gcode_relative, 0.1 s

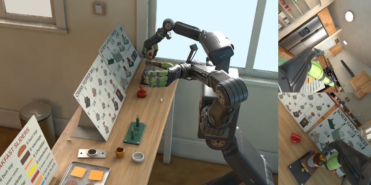R 405 -507 168, 0 0 -100, 95 31 0, 19, tips 14 29 124, 25 63 126, 6 64 125, -10 43 56, -22 42 51. L 320 251 536, 98 12 17, 13 -99 -9, 96, tips 15 12 123, 21 -106 124, 4 -106 125, -13 -107 122, -28 -104 102. Base. Camera 156 1522 1291, 13 -82 -56, -99 -16 1

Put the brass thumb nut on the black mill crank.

T1 G91 G1 X0.5 Y-0.4 Z-0.1 A0.0 B0.0 C0.0 S4.4
